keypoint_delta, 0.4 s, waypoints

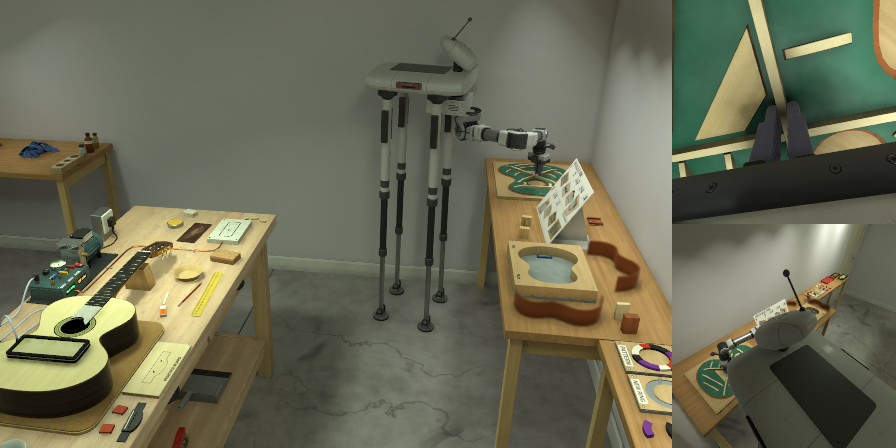R 1078 1216 3196, 10 99 7, 57 0 -82, 9. Base. Camera 1256, 0 43 90, 100 1 0

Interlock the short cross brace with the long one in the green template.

R500500500490500514510500486 B500500500
